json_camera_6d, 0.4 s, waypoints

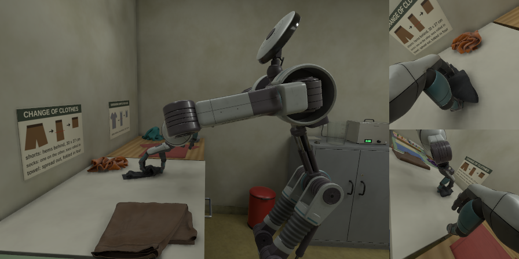R -54 109 1458, -27 96 -8, -70 -26 -67, 46, tips 22 25 153, 30 91 154, 6 91 154. L -236 223 1215, -18 97 14, 97 15 19, 73, tips 22 -9 153, 30 -103 155, 6 -102 155. Base. Camera 1291, 2 -99 -16
{"right": {"position": [-0.054, 0.109, 1.458], "rotation": [0.661, 0.128, -0.740, -0.698, -0.256, -0.668], "gripper": 0.046, "thumb": [0.022, 0.025, 0.153], "index": [0.030, 0.091, 0.154], "middle": [0.006, 0.091, 0.154]}, "left": {"position": [-0.236, 0.223, 1.215], "rotation": [-0.160, -0.168, 0.973, 0.970, 0.154, 0.186], "gripper": 0.073, "thumb": [0.022, -0.009, 0.153], "index": [0.030, -0.103, 0.155], "middle": [0.006, -0.102, 0.155]}, "base": [0.000, 0.000, 0.000]}

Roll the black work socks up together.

{"right": {"position": [-0.054, 0.110, 1.457], "rotation": [0.661, 0.128, -0.740, -0.699, -0.255, -0.668], "gripper": 0.045, "thumb": [0.022, 0.025, 0.153], "index": [0.029, 0.092, 0.154], "middle": [0.006, 0.091, 0.154]}, "left": {"position": [-0.234, 0.226, 1.215], "rotation": [-0.160, -0.166, 0.973, 0.961, 0.200, 0.192], "gripper": 0.061, "thumb": [0.021, -0.015, 0.153], "index": [0.030, -0.095, 0.155], "middle": [0.006, -0.095, 0.155]}, "base": [0.000, 0.000, 0.000]}
